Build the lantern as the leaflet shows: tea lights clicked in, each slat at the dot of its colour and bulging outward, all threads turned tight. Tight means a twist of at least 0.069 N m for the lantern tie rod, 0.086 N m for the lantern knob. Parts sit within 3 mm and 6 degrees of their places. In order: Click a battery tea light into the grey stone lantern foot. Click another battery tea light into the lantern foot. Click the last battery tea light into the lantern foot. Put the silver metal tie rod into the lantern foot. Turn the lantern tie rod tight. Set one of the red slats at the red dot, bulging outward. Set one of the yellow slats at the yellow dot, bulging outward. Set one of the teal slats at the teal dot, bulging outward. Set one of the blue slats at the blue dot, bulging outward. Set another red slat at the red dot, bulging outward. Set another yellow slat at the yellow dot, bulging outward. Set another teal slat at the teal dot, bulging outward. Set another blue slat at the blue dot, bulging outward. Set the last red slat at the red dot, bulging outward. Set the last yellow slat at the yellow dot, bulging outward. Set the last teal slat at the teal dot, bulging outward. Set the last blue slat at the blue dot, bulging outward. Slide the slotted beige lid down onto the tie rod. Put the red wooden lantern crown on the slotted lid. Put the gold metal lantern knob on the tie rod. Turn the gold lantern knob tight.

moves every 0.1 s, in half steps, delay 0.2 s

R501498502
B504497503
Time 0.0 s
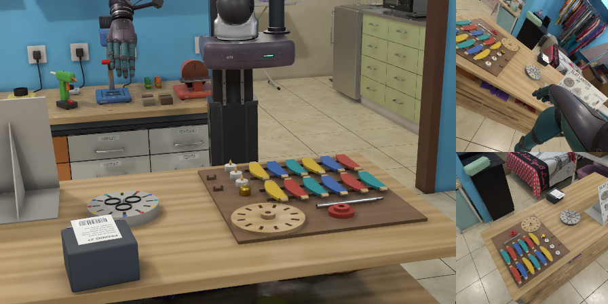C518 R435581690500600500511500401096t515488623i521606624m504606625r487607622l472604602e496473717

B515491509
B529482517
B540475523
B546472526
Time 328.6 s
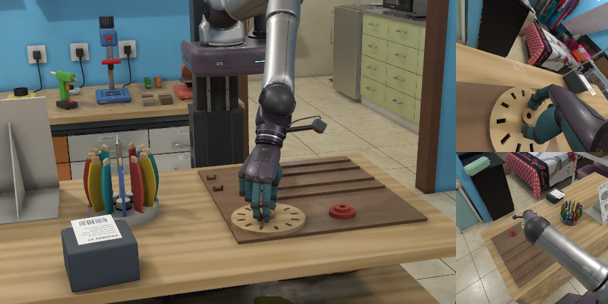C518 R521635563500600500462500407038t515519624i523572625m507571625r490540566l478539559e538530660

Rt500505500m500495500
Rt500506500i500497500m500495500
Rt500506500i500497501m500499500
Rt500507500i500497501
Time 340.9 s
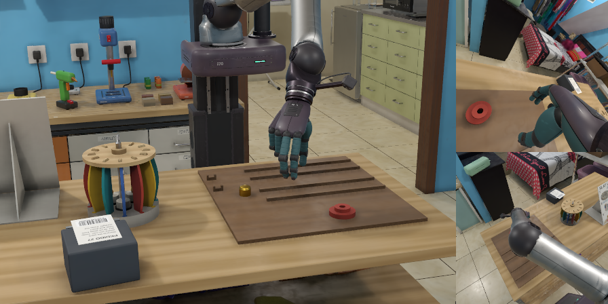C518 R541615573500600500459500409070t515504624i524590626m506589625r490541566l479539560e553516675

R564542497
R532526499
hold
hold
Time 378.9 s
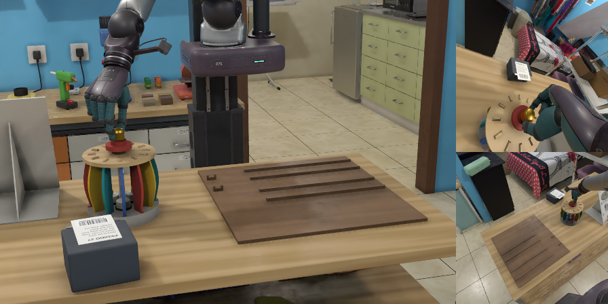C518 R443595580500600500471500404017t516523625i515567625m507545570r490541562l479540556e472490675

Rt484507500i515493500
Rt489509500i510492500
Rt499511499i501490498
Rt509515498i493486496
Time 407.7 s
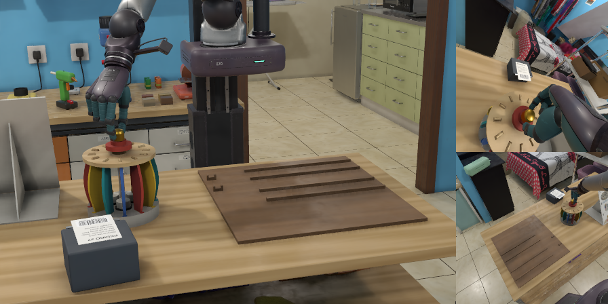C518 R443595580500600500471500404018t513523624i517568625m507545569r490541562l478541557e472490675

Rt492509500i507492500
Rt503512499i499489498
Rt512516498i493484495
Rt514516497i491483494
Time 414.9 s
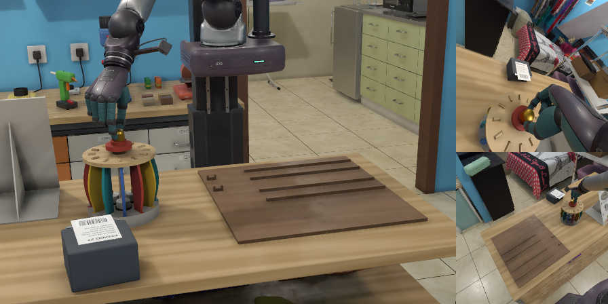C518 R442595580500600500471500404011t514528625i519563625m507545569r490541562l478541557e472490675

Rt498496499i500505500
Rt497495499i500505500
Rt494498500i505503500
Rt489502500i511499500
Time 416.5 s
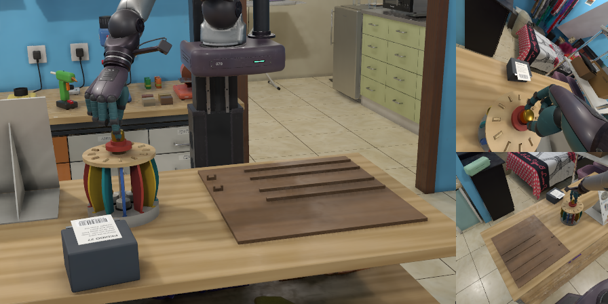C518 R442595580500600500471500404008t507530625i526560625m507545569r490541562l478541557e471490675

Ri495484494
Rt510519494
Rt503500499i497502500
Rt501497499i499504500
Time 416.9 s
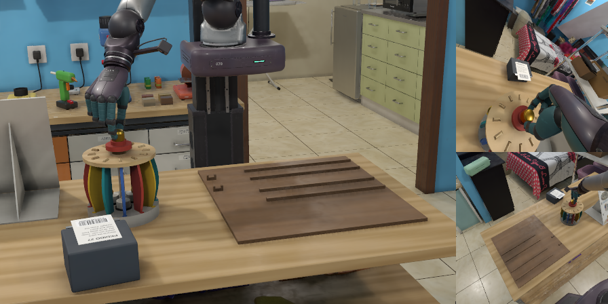C518 R442595581500600500471500404012t514527625i516563625m507545569r490541562l478541557e472490675

Rt500496500i499506500
Rt497497500i503504500
Rt491500500i509501500
Rt486505500i514496500
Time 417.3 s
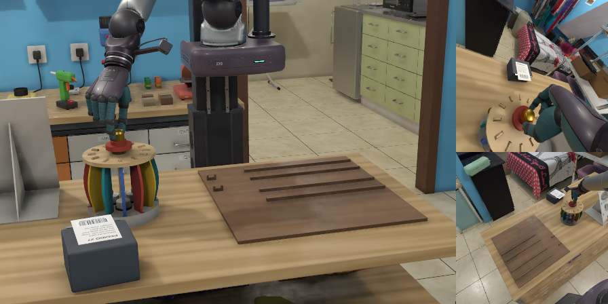C518 R443595580500600500471500404018t514523624i516568625m507545569r490541562l478541557e472490675

Rt486508500i513492500
Rt493509500i507491500
Rt503512499i498488498
Rt511516498i492484495
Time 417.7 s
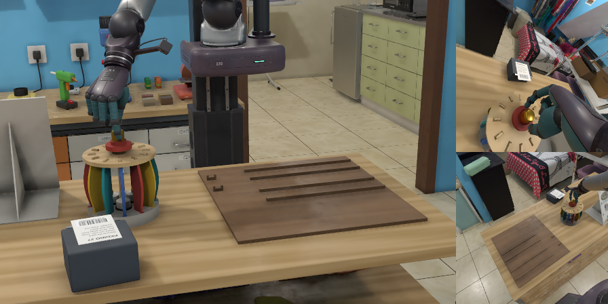C518 R443595580500600500471500404011t499528624i531563626m507545569r490541562l478541557e472490675

Rt513516497i491484493
Rt515510499i493487495
Rt515510498
Rt515511497i493487494
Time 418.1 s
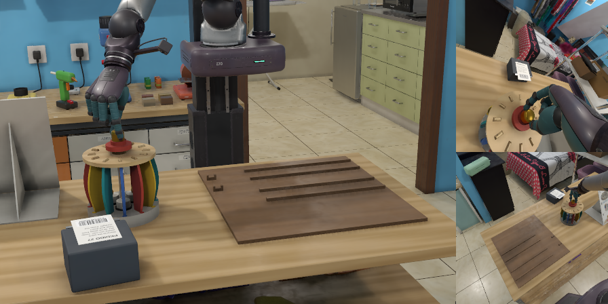C518 R443595580500600500470500404003t502534624i528558625m507545569r490541562l478541557e472490675

Rt514513496i492486493
Rt514514495i492486493
Rt515516495i494485493
Rt514517494i496484493
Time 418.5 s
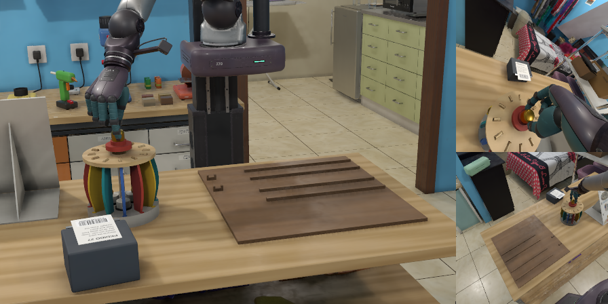C518 R442595580500600500471500404008t505530624i524561625m507545569r490541562l478541557e472490675

Ri497484494
Rt511519494
Rt505514496i500488496
Rt503503499i500499499
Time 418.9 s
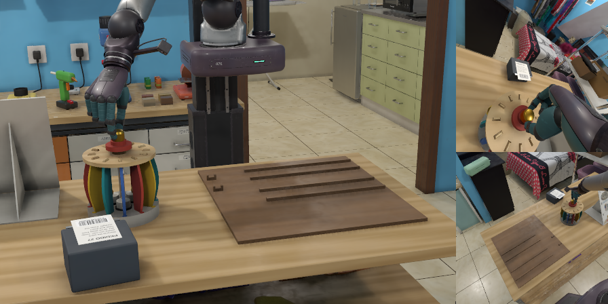C518 R442595581500600500471500404011t512528624i516562625m507545569r490541562l478541557e471490675

Rt502495500i500506500
hold
hold
hold
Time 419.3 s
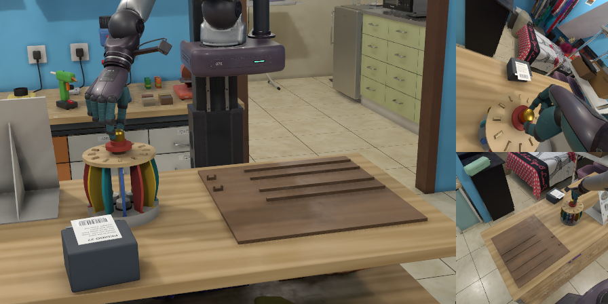C518 R443595580500600500471500404017t514524624i515567625m507545569r490541562l478541557e472490675

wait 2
Rt500501500i500501500m500500502r500500501
Rr500498503l500500501
hold
Rt500505500i499497500m500499504r500499503l501498503
hold
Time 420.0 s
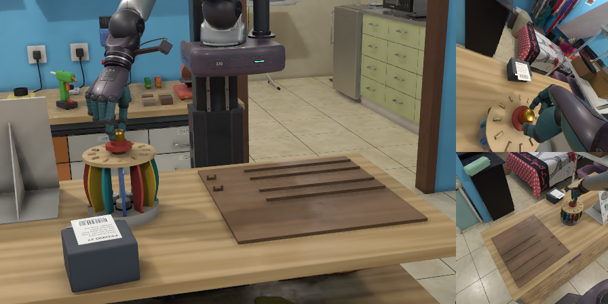C518 R443595580500600500471500404019t515523624i515569625m507545571r490541563l478541557e472490675

Rt500501500i500496500
Rt500499500i500496500
Ri500496500
Ri500496500
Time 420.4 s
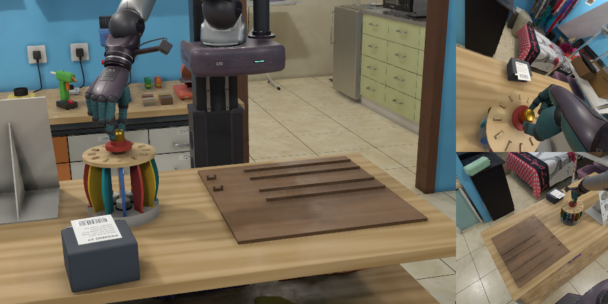C518 R443595580500600500471500404015t515524624i515565625m507544574r490540566l479539560e472490675

Rt500503500i500499500
Rt501510498i501493498m500500498r500501498l500501498
Rt501514497i502489497m500500497r500500497l500500497
Rm500500497r500500497l501500497
Rt501513497i502488497m500500497r500500497l501500497
Rt501514497i502488496m500500497r500500497
Ri502487496m500500497r500500497l500500498
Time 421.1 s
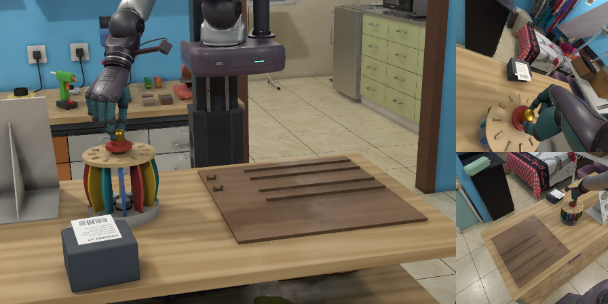C518 R442595581500600500470500404012t515526624i515563625m507544572r490540563l479539557e472490675

Rm500500497r500500497l500500498
Rt501515496m500500497l500500498
Ri502487496m500500497r500501497l500501498
Ri502486496m500500497l500501498
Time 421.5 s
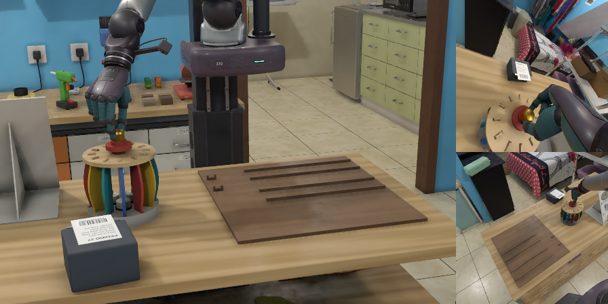C518 R442595581500600500470500404012t515526624i516563625m507544568r491540560l479539554e472490675

Rm500500497
Rt501516496i502485495r499501499l500501499
Rm499501498
hold
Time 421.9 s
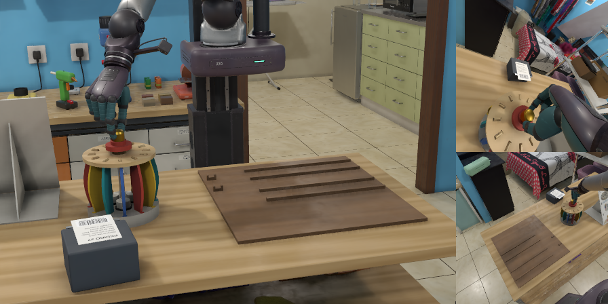C518 R442595581500600500470500404012t515527624i515563625m507544564r491541557l479540552e472490675

Rt501517495r500501499l500501499
hold
Rt501518495i502484495r500502499
Ri503483495r500500501
Rt501503499i501497499m500500502r500499502l500499501
Rt500495500i500505500r500499503l500499502
Rt496496500i503504500m500500503l500499503
Rt490499500i509501500m500500503r500499502l501500502
Rt486504500i514496500r500499502l501500502
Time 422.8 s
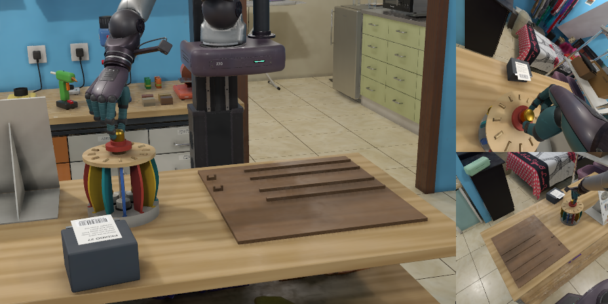C518 R442595580500600500470500404016t515524624i516565625m506545564r490541558l478541552e472490675

Rt486507500i513493500m500500502
Rt493509500i506492499
Rt504512500i498488498r500500501l500500501
Rt512516498i491484495m500500501
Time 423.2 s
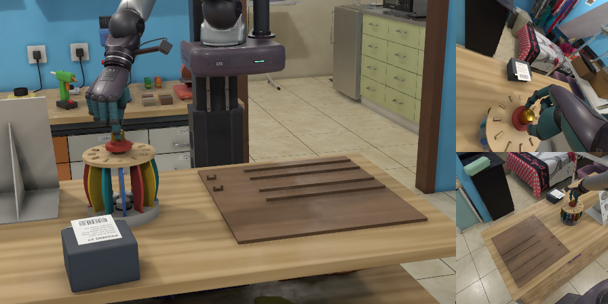C518 R443595580500600500471500404011t499527625i531562626m506545567r490540561l479541554e472490675

Rt514516497i491483494r500500501
Rt515510499i492486495
Rt515510498i493486494r500500501
Rt515511497i492486493m500500501
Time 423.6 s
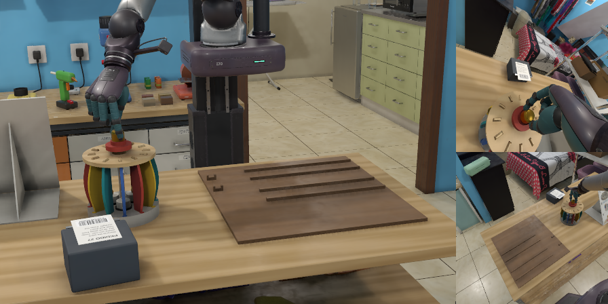C518 R442595580500600500470500404003t502533624i529557626m506545568r490541562l478541555e472490675

Rt515513496
Rt516514496i493485493
Rt516515495i494485493l500500501
Rt515516495i494484493
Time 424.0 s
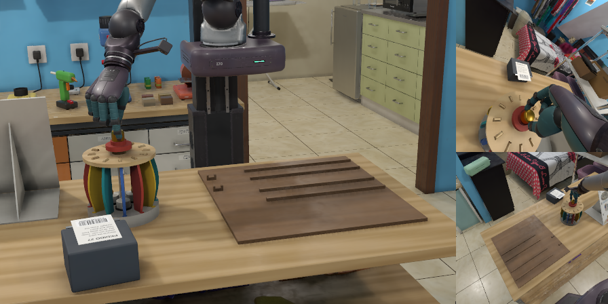C518 R443595580500600500471500404006t504531624i526559625m506545569r490540562l478541555e471490675

Rt514518494
Rt513518495i498483494
Rt507513497i500488496
Rt505501499i499499499
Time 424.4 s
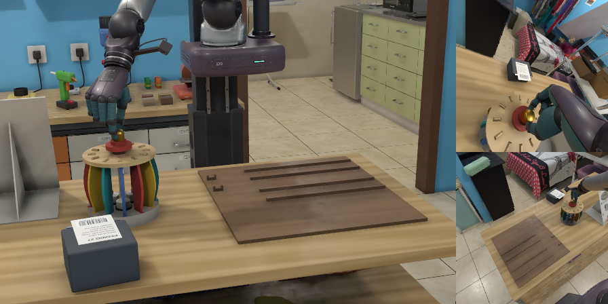C518 R443595580500600500471500404011t509528624i518562625m506545569r490541562l478541556e471490675

Rt504495500i499506500
hold
hold
Rt501498500i500501500
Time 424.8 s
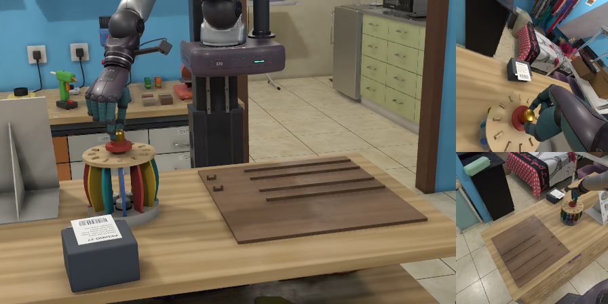C518 R442595580500600500471500404014t513525624i516564625m506545569r490541562l478541556e471490675

hold
Rt500501500
Ri500502500m500499503r500500502l500499501
Rm500499504l500500502
Rt500501500m500499504r500500502
Rt500505500i499495500r500500502l501499502
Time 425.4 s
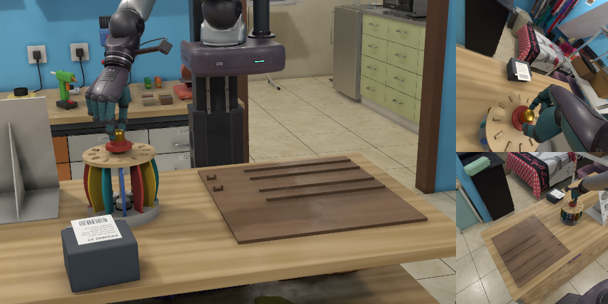C518 R442595580500600500471500404018t515523624i515569625m506544571r490540563l478540557e472490675

Ri499495500
Rt500505500i500495500m500500501
Rt500499500i501494500
Rt500501500i500498500
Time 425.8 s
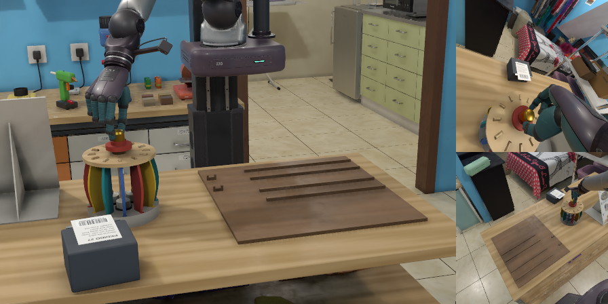C518 R443595581500600500471500404014t515526624i515566626m506543574r490540566l479540559e472490675

Rt501508498i501493498m500500499
Rt502516496i502488496m500500497r500500497l500500497
Rt502520494i503484494
R501498502500504500500m500500497r500500497l501500497
R501498502500510500500i502484495m500500497r500500497l501501498
R501498502500518500500m500500497r500500497l501501498
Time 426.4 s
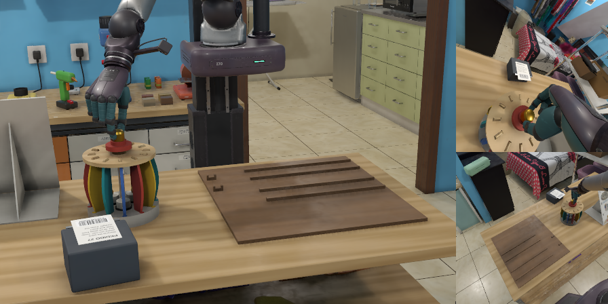C518 R442595581500600500470500404011t515527624i516563625m506543572r490540563l479539557e472490675

R501496502500522500500t502518495m500500497r500500497l500500498
R501498502500524500500m500500497r500500497l500500498
R499498503500524500500
R500498504500524500500t504518495m500500497r500501498l500501498
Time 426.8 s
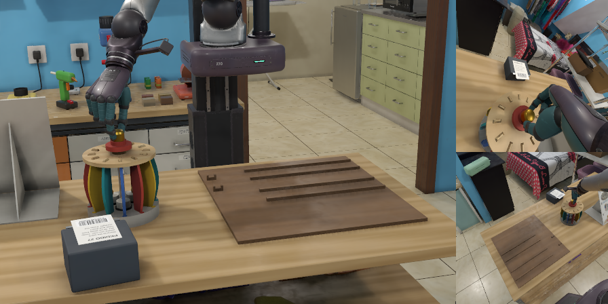C518 R443595580500600500463500407011t514528624i516563625m506544568r490540560l479540554e476490673

R500498504500524500500
R500498504500524500500
R499498503500524500500t507518495m500501498r499501499l500501499
R499496503500522500500
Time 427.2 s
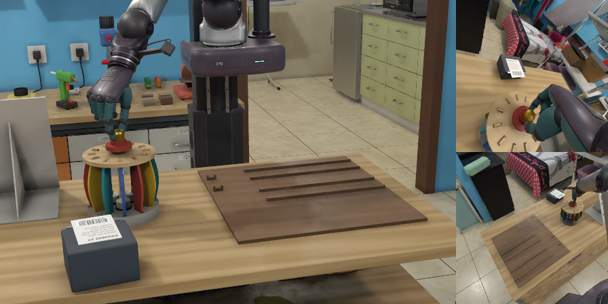C518 R443595580500600500452500412011t512528624i516563625m507544565r491541558l479541552e484490670

R499496503501516502500
R499498503501512502500t508518495r500501499
R499498503500510500500
R499498503500510500500
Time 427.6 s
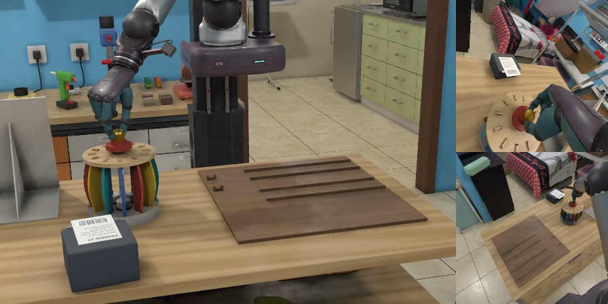C518 R443595581500600500442500419011t512528624i516563625m507545563r490542557l478542551e491492668

R499496503500510500500
hold
hold
hold
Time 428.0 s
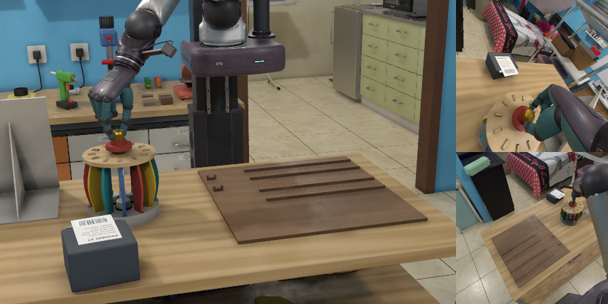C518 R442595581500600500437500422012t513527624i516563625m507545563r490542556l478542551e495493667

hold
hold
Rt508518495r500501499
R499496503
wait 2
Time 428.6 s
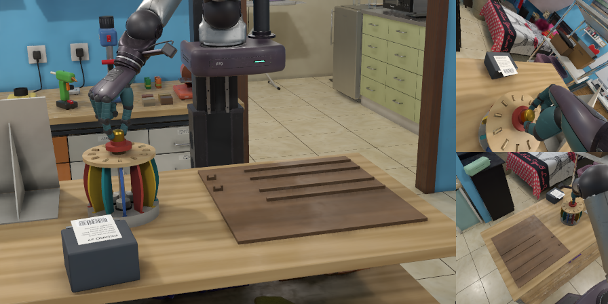C518 R442595581500600500437500422012t513527624i516563625m507545563r490543556l478542551e495493667

R499496503500508500500t508525492i503479492
R499496503500512500500t508527491i503477491
R499496503500518500500t509527491
R499496503500518500500i504477491
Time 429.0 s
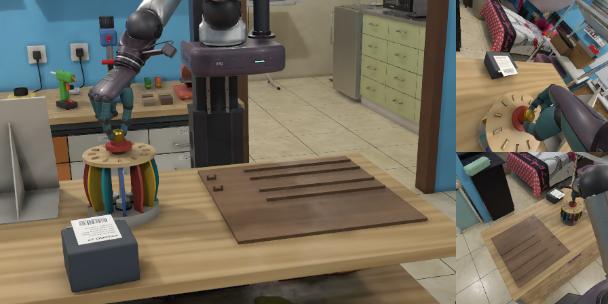C518 R442595581500600500436500423011t514528624i516563625m507545563r490543556l478542551e496493667

R499496503500520500500
R499496503500518500500
R499496503500516500500
R499498503500496500500
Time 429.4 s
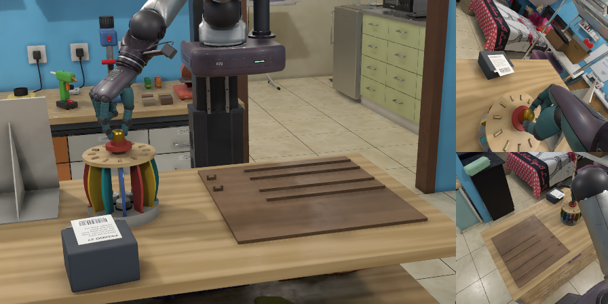C518 R442595581500600500430500429011t515528624i515563625m507545563r490543556l478542551e500495665

hold
R499498503
hold
hold
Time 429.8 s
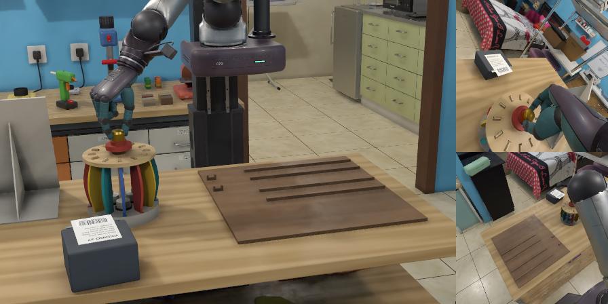C518 R442595581500600500428500430011t516528624i515563625m507545563r490543556l478542551e501495665

Rt504518495i503485495
Rt501504499i501496499
Rt500498500i500501500
Rt500496500i499503500
Rt500494500i499507500m500500501r500499501l500500501
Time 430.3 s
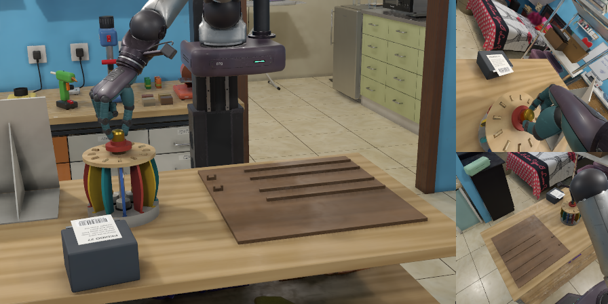C518 R442595581500600500429500429013t516527625i516564625m507545563r490543556l478542551e500495665

Rt500482499i500521499m500500504r500498504l501498503
Rt500479500i500523500m500499504l501498505
Rt499485500m500500506r500499507l500499503
Rm500500506r500499505l500499502
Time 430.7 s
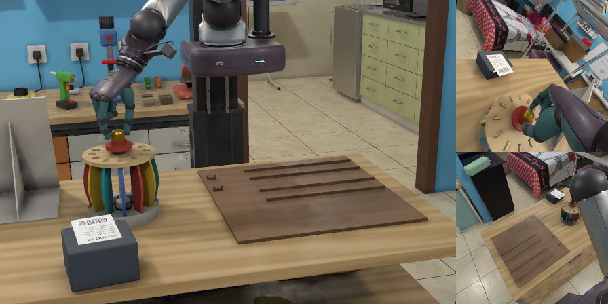C518 R442595581500600500429500429025t516519625i515573626m507545564r490542557l478541552e500495665

Ri500501500m500500506r500499504l500500502
R499496503r500500502
R499486503r500500502l500500502
R499474503m500500501l500500502
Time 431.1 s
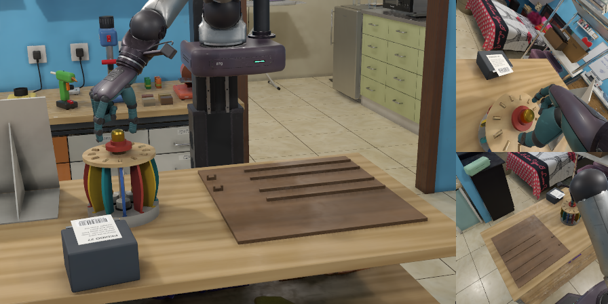C518 R442595581500600500429500429048t515504625i515589625m507544572r490540564l479539556e500495665

R499464503
R503452505
R506430513l501500501
R510406527
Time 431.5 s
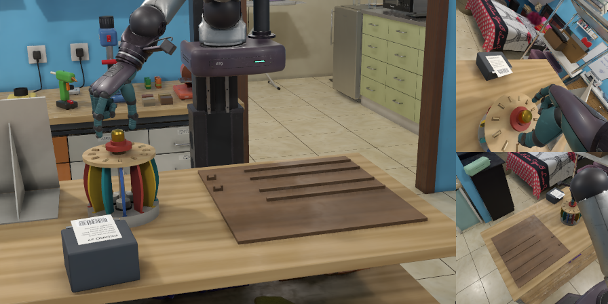C518 R442591581500600500429500429048t515504625i515589625m507544574r490540566l478540559e500493667

R517388549
R526382571
R534386592
R539398599
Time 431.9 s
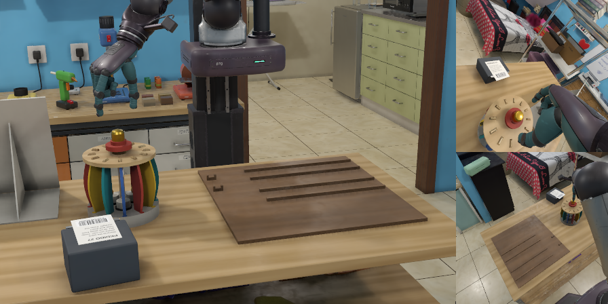C518 R443579584500600500429500429048t515504625i515589625m507544574r490540566l479540559e502486673

R535414594
R527434577
R518460550
hold
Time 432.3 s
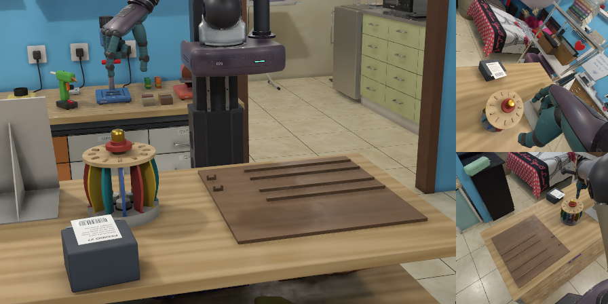C518 R450561600500600499429499429048t515504625i515589625m507544574r490540566l479540559e508471693

hold
hold
hold
hold
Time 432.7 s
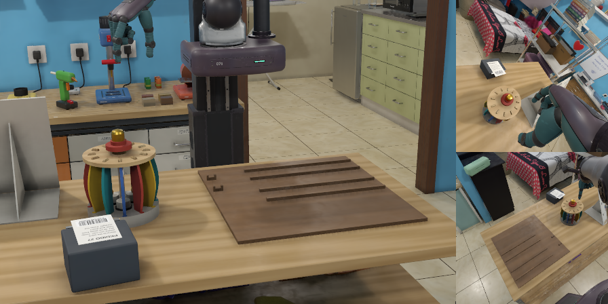C518 R451557604500600500429500429048t515504625i515589625m507544574r490540566l479540559e508469696

hold
R499500503
hold
hold
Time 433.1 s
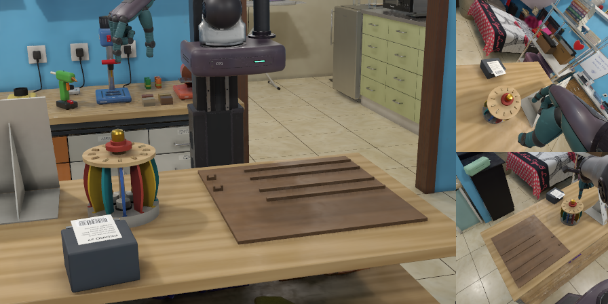C518 R451557604500600500429500429048t515504625i515589625m507544574r490540566l479540559e508469696

hold
hold
hold
hold
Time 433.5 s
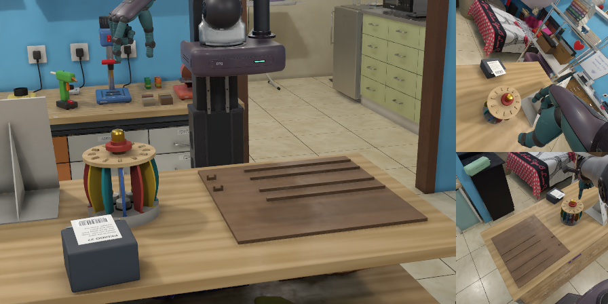C518 R451557604500600500429500429048t515504625i515589625m507544574r490540566l479540559e508469696

done
